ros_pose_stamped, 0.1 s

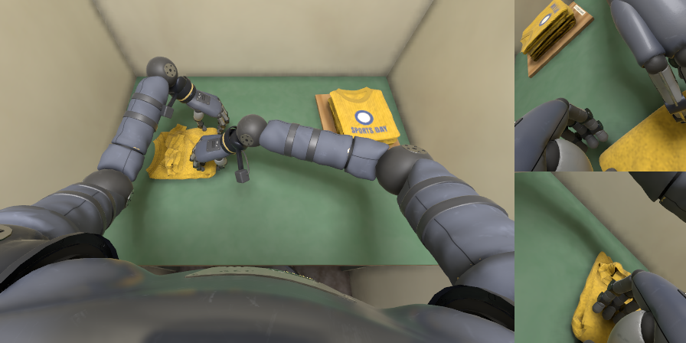R 412 187 823, 8 13 -99, -14 98 12, 33, tips 15 23 124, 21 71 125, 4 71 125, -13 72 122, -28 73 110. L 550 214 824, -2 8 -100, -14 99 9, 33, tips 15 -23 124, 21 -71 125, 4 -71 125, -12 -71 122, -28 -74 110. Base. Head 7 63. Camera 113 9 1426, 45 6 -89, 13 -99 0
right_pose: {position: {x: 0.4116, y: 0.1871, z: 0.8225}, orientation: {x: -0.065, y: 0.995, z: 0.065, w: 0.047}}
right_gripper: {position: 0.0331}
right_thumb: {thumb_x: 0.0152, thumb_y: 0.0230, thumb_z: 0.1244}
right_index: {index_x: 0.0213, index_y: 0.0710, index_z: 0.1254}
right_middle: {middle_x: 0.0039, middle_y: 0.0712, middle_z: 0.1251}
right_ring: {ring_x: -0.0128, ring_y: 0.0719, ring_z: 0.1218}
right_little: {little_x: -0.0277, little_y: 0.0731, little_z: 0.1096}
left_pose: {position: {x: 0.5496, y: 0.2143, z: 0.8239}, orientation: {x: 0.071, y: -0.997, z: -0.043, w: 0.005}}
left_gripper: {position: 0.0327}
left_thumb: {thumb_x: 0.0152, thumb_y: -0.0234, thumb_z: 0.1241}
left_index: {index_x: 0.0212, index_y: -0.0711, index_z: 0.1253}
left_middle: {middle_x: 0.0041, middle_y: -0.0710, middle_z: 0.1252}
left_ring: {ring_x: -0.0125, ring_y: -0.0712, ring_z: 0.1218}
left_little: {little_x: -0.0277, little_y: -0.0735, little_z: 0.1095}
base: {forward: 0.0000, left: 0.0000, turn_left: 0.000}
head: {pan: 0.131, tilt: 1.103}

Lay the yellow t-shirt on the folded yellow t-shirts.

right_pose: {position: {x: 0.4114, y: 0.1893, z: 0.8103}, orientation: {x: -0.065, y: 0.994, z: 0.069, w: 0.046}}
right_gripper: {position: 0.0335}
right_thumb: {thumb_x: 0.0154, thumb_y: 0.0225, thumb_z: 0.1245}
right_index: {index_x: 0.0208, index_y: 0.0710, index_z: 0.1255}
right_middle: {middle_x: 0.0039, middle_y: 0.0709, middle_z: 0.1246}
right_ring: {ring_x: -0.0128, ring_y: 0.0727, ring_z: 0.1218}
right_little: {little_x: -0.0277, little_y: 0.0729, little_z: 0.1095}
left_pose: {position: {x: 0.5488, y: 0.2159, z: 0.8108}, orientation: {x: 0.071, y: -0.997, z: -0.043, w: 0.005}}
left_thumb: {thumb_x: 0.0152, thumb_y: -0.0240, thumb_z: 0.1243}
left_index: {index_x: 0.0212, index_y: -0.0713, index_z: 0.1253}
left_middle: {middle_x: 0.0041, middle_y: -0.0706, middle_z: 0.1248}
left_ring: {ring_x: -0.0125, ring_y: -0.0715, ring_z: 0.1218}
left_little: {little_x: -0.0276, little_y: -0.0742, little_z: 0.1095}
